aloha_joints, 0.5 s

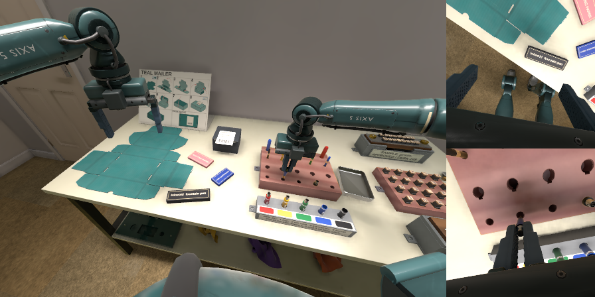R joints 104 58 -114 103 -86 76 -115, 455 -301 109, 0 0 -100, -39 -92 0, 9. L joints 108 30 -92 83 -75 99 -126, 506 139 281, 0 0 -100, 0 -100 0, 110. Torso joints 336. Base. Camera 113 -16 514, 76 -14 -64, -19 -98 0
[1.886, 0.521, -1.604, 1.442, -1.314, 1.727, -2.204, 1.00, 1.815, 1.018, -1.997, 1.796, -1.497, 1.330, -2.002, 0.08, 0.336, 0.000, 0.000, 0.000]

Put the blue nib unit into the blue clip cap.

[1.886, 0.521, -1.604, 1.442, -1.314, 1.727, -2.204, 1.00, 1.912, 1.320, -1.976, 2.081, -1.537, 1.467, -2.001, 0.00, 0.336, 0.000, 0.000, 0.000]
